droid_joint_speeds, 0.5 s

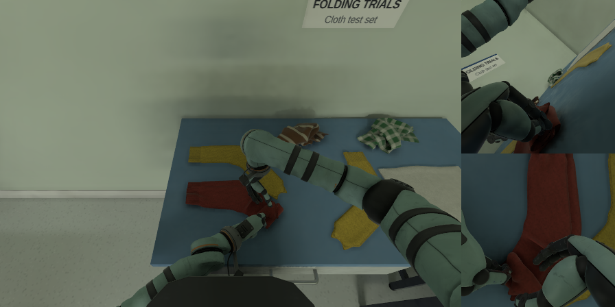R joints 51 25 -57 87 102 -126 68, 378 -97 866, -57 -46 -68, 53 42 -74, 45, tips 13 11 104, 18 69 105, 4 69 105. L joints 2 11 -50 98 12 -16 2, 329 -97 823, 38 -48 -79, -50 61 -61, 0, tips 11 -41 102, 17 -36 103, 3 -39 105. Torso joints 320. Base. Head 0 48. Camera 99 0 1444, 63 0 -78, 0 -100 0

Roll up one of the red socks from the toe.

[-0.37, 0.25, 0.28, 0.66, -0.51, 0.31, -0.16, 0.38, 0.000, 0.000, 0.000, 0.000, 0.000, 0.000, 0.000, 0.000, 0.000, 0.00, 0.00, 0.00, 0.00, 0.00, 0.00, 0.00, 0.99, 0.000, 0.000, 0.000, 0.000, 0.000, 0.000, 0.000, 0.000, 0.000, 0.000, 0.000, 0.000, 0.000, 0.00, 0.00]
